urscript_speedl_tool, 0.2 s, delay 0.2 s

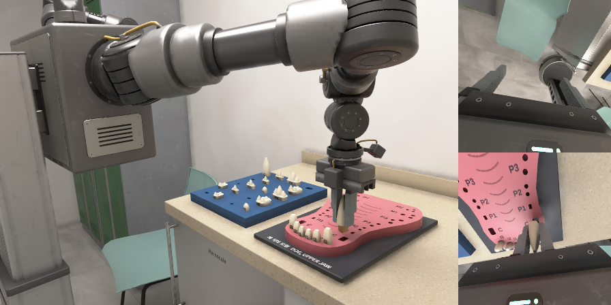R 222 318 702, 0 100 0, 59 0 -81, 19. L -360 132 1416, 0 100 0, 65 0 -76, 110. Base. Camera 400, -1 23 97, 100 5 0

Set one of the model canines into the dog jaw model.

speedl(in_tool([0.000, 0.000, 0.003, 0.00, 0.00, 0.00]), a=5) # right
rq_move(255) # right
speedl(in_tool([0.000, 0.000, 0.000, 0.00, 0.00, 0.00]), a=5) # left
rq_move(0) # left
set_base([0.000, 0.000, 0.00])
